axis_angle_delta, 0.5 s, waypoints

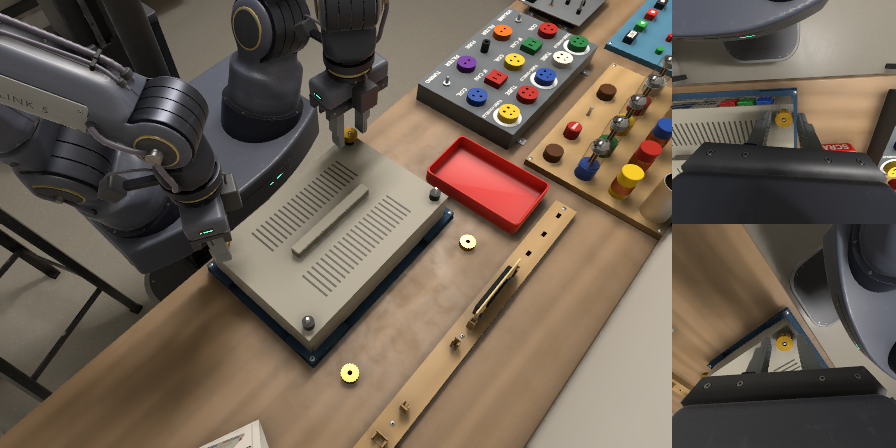R 302 -138 81, 0 -1 -100, -86 51 0, 37. L 304 132 81, 0 0 -100, 15 99 0, 37. Base. Camera 664 -270 639, -39 39 -84, 74 67 -3

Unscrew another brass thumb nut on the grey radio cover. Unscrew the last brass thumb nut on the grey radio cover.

right position: -0.1 0.0 0.0; rotation: 0.58 -0.82 0.01 0.6; gripper: 0.0
left position: 0.0 0.0 0.0; gripper: 0.0
base: 0.0 0.0 0.0
